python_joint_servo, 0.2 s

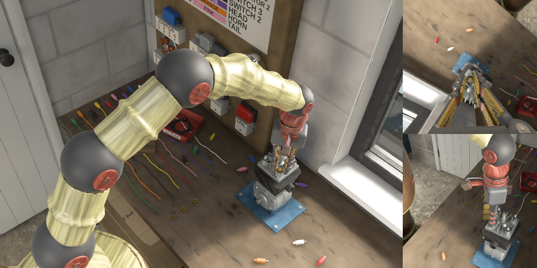R joints 36 26 26 77 1 50 -42, 564 -379 256, 1 1 -100, -9 100 1, 20. Torso joints 334. Base. Camera -320 -410 1306, 65 21 -73, 32 -95 2
arm.servo_j([0.624, 0.460, 0.461, 1.339, 0.014, 0.874, -0.727])
arm.gripper.move(0.020)
torso.move(0.334)
base.move(0.000, 0.000, 0.000)

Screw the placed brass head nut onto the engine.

arm.servo_j([0.623, 0.461, 0.461, 1.336, 0.007, 0.875, -1.210])
